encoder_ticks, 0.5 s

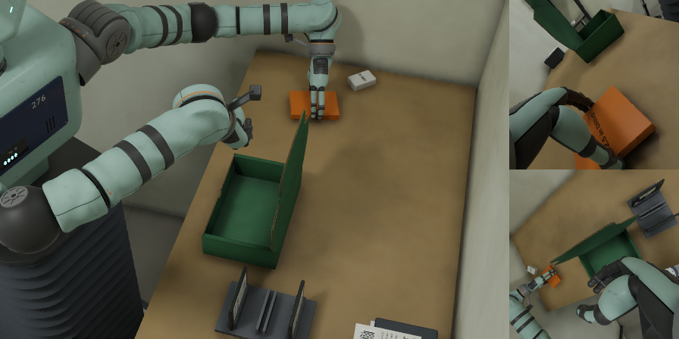R joints 112 22 -73 77 -76 68 -70, 411 232 327, -44 86 -25, 34 -10 -94, 30, tips 12 18 104, 17 61 105, 3 60 105. L joints 3 62 26 60 132 -113 -49, 339 612 20, 0 -6 -100, -62 78 -4, 80, tips 13 9 104, 18 -83 105, 3 -84 105. Torso joints 238. Base. Camera 958 -495 1211, -38 54 -75, 81 58 0
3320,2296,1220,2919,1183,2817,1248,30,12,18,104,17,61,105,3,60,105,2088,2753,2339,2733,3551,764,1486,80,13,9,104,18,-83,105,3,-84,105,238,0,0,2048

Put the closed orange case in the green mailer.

3319,2297,1220,2920,1183,2817,1249,30,12,18,104,17,61,105,3,60,105,2086,2758,2341,2734,3563,759,1493,65,12,-2,106,18,-75,106,3,-79,106,239,0,0,2048
